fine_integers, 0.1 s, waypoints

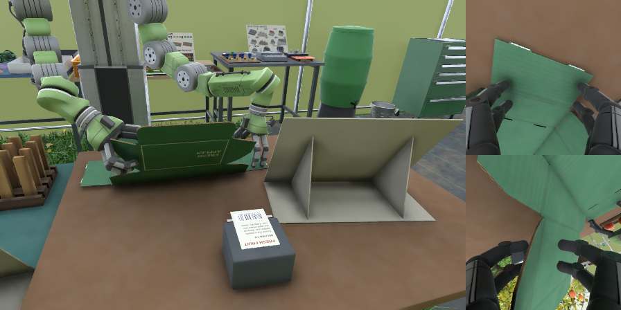R 640 205 116, 24 75 -62, -80 51 31, 41, tips 18 -28 131, 18 29 131, -18 28 131, -18 -28 131. L 456 521 21, 9 -19 -98, 90 43 0, 107, tips 18 61 147, 18 -62 146, -18 -61 147, -18 60 147. Base. Camera 1344 322 486, -88 15 -45, 15 99 3
63951,20479,11626,-10005,21734,8621,4087,1846,-2834,13088,1842,2853,13056,-1842,2806,13054,-1842,-2841,13056,45568,52136,2065,15751,25027,-1742,10693,1845,6138,14656,1842,-6154,14642,-1842,-6076,14666,-1842,6045,14696,0,0,0

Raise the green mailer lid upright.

63854,21829,11868,-10694,21375,8366,4100,1846,-2840,13088,1842,2858,13108,-1842,2857,13051,-1842,-2888,13055,45444,51733,151,15442,24918,-1901,9239,1938,5344,14818,1842,-3059,14937,-1842,-6117,14637,-1842,6112,14616,20,15,8
